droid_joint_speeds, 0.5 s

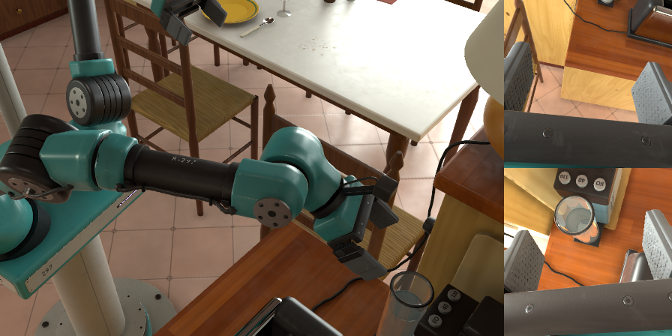R joints -16 50 45 155 -41 7, 868 -9 346, 75 16 -64, 21 -98 0, 94. L joints -10 -27 126 146 -21 18, 367 234 446, 90 -11 -42, -10 -99 4, 94. Camera 978 -533 985, -39 61 -69, 84 54 0

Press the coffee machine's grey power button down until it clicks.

done
